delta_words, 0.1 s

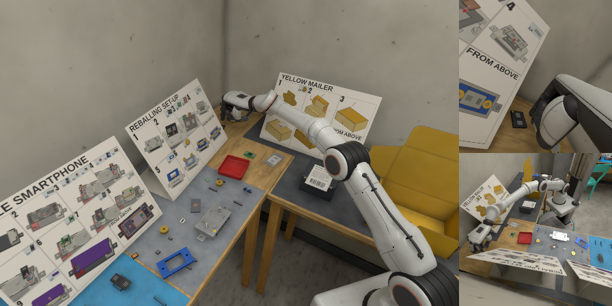R -11 699 1122, -34 88 32, -64 -47 61, 0, tips 30 63 114, 25 68 177, 9 62 106, -14 57 94, -31 55 85. Camera 752, 1 63 77, 100 -2 0

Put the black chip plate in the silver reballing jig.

R left 5 down 8 near 4t500500500i499500500m500500500r500500500l500500500
